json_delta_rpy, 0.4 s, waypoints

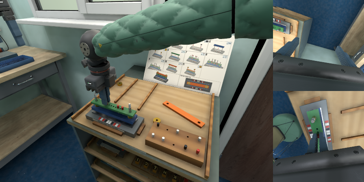R 650 102 107, 0 0 -100, 100 -8 0, 7. L 589 404 324, 0 0 -100, 0 100 0, 110. Base. Camera 309 -170 431, 76 32 -56, 37 -93 -3

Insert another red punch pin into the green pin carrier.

{"right": {"position": {"x": -0.2, "y": -0.2, "z": -0.2}, "grip": 0.16}, "left": {"position": {"x": 0.0, "y": -0.1, "z": 0.0}, "rotation": {"roll": 0.1, "pitch": 0.0, "yaw": 0.0}}}
